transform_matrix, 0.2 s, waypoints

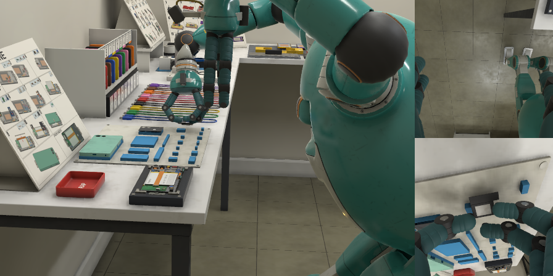R 465 -378 786, -4 45 -89, -99 9 9, 10, tips 0 -17 130, 12 17 132, -12 3 129. L 321 382 1038, 0 0 -100, 0 -100 0, 126, tips 0 75 145, 12 -74 147, -12 -74 147. Base. Camera 250 1468 1251, 8 -96 -26, -100 -9 2
right matrix: -0.116 -0.993 -0.038 0.465 -0.889 0.086 0.450 -0.378 -0.444 0.086 -0.892 0.786; gripper: 0.010; thumb: 0.000 -0.017 0.130; index: 0.012 0.017 0.132; middle: -0.012 0.003 0.129
left matrix: 1.000 0.000 0.001 0.321 0.000 -1.000 -0.002 0.382 0.001 0.002 -1.000 1.038; gripper: 0.126; thumb: 0.000 0.075 0.145; index: 0.012 -0.074 0.147; middle: -0.012 -0.074 0.147
base: 0.000 0.000 0.000

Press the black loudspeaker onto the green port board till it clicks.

right matrix: -0.114 -0.993 -0.038 0.465 -0.889 0.085 0.451 -0.378 -0.444 0.085 -0.892 0.788; gripper: 0.000; thumb: 0.000 -0.014 0.128; index: 0.012 0.011 0.129
